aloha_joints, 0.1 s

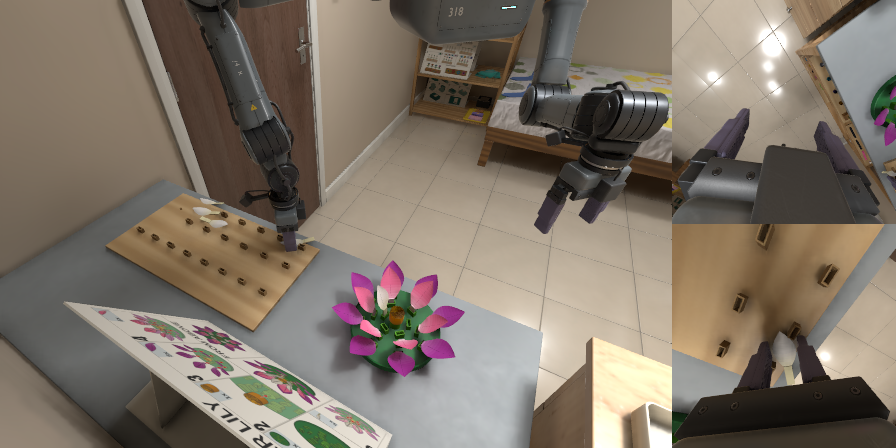R joints 55 88 -108 105 -39 -13 17, 236 -516 822, 0 0 -100, -99 10 0, 37. L joints 24 -13 -25 88 -2 -115 30, 500 -4 990, 0 0 -100, 0 -100 0, 94. Torso joints 518. Base. Camera 847 -549 1421, -72 18 -67, 26 97 -2
[0.423, -0.228, -0.436, 1.532, -0.031, -2.008, 0.517, 1.00, 0.965, 1.535, -1.879, 1.827, -0.677, -0.223, 0.290, 0.39, 0.518, 0.000, 0.000, 0.000]

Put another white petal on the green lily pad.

[0.423, -0.228, -0.436, 1.531, -0.031, -2.008, 0.517, 1.00, 0.966, 1.534, -1.878, 1.824, -0.681, -0.220, 0.290, 0.36, 0.518, 0.000, 0.000, 0.000]
